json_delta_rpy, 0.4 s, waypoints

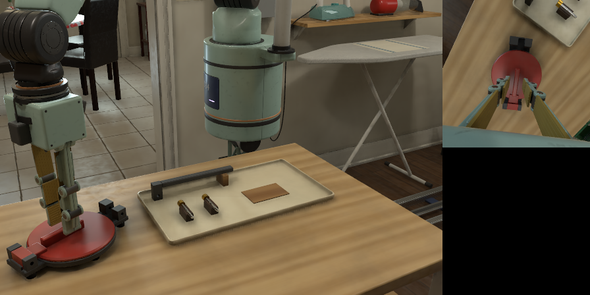R 750 631 74, 0 1 -100, -42 91 1, 39. Camera 808 1423 538, -41 -82 -40, -89 45 0

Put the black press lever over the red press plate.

{"arm": {"position": {"x": -77.1, "y": -24.7, "z": 29.5}, "rotation": {"roll": -0.4, "pitch": 0.0, "yaw": -7.7}, "grip": 0.23}}
